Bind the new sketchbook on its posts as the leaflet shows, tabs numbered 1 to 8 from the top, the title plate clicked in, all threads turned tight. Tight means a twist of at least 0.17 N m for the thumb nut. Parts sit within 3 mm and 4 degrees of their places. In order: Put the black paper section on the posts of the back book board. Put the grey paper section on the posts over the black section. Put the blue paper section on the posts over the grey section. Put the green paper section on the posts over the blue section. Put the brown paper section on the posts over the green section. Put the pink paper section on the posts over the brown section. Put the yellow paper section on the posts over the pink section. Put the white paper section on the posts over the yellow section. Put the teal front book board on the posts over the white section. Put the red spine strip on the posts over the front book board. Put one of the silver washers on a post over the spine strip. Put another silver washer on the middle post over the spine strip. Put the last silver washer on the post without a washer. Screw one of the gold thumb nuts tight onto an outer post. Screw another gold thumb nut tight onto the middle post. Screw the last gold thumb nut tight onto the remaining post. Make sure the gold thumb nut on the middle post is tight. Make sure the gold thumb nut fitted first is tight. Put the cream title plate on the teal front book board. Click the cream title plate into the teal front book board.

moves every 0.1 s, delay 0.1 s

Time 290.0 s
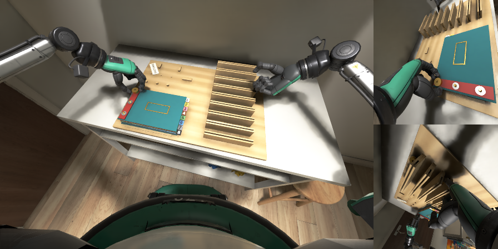C561 R550581345402503520502600497056t517521606i527643597m506540564r490538559l479538554e614560253 L445593344501600500409501458029t515475624i524431626m506431625r490460566l478461559e379542266 E501552

R500499499
hold
R499500500
R494500502
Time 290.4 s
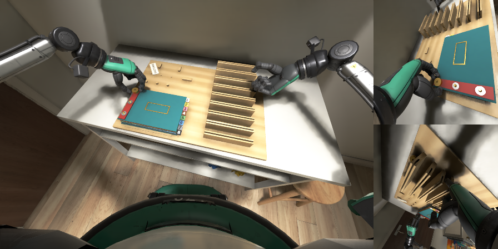C561 R550580345402503520502600497056t517521606i527643597m506540564r490538559l479538554e614560253 L445593344501600500409501458029t515475624i524431626m506431625r490460566l478461559e379542266 E501552

R488500503
R481499504
R475499505
R473500506
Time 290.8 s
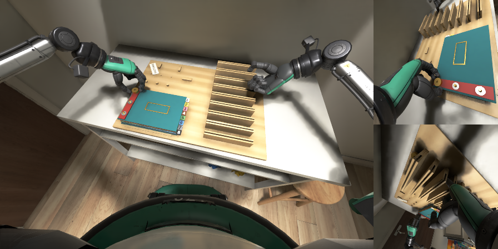C561 R544580347402503520502600497056t517521606i527643597m506540564r490538559l479538554e611562256 L445593344501600500409501458029t515475624i524431626m506431625r490460566l478461559e379542266 E501552

R473500506
R474500506
R474499506
R474499506
